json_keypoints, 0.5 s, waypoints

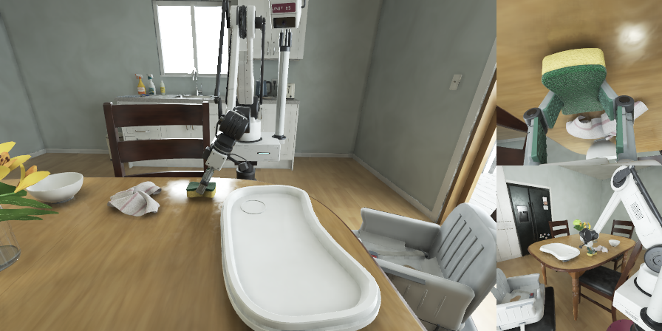R 620 -149 799, 0 -46 -89, 100 0 0, 42. Camera 1332 12 1163, -93 0 -37, 0 100 2
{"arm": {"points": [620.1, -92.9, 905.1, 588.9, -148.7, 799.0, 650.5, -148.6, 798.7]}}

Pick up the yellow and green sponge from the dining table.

{"arm": {"points": [619.5, -93.3, 940.0, 589.9, -149.2, 833.9, 648.8, -149.0, 833.6]}}
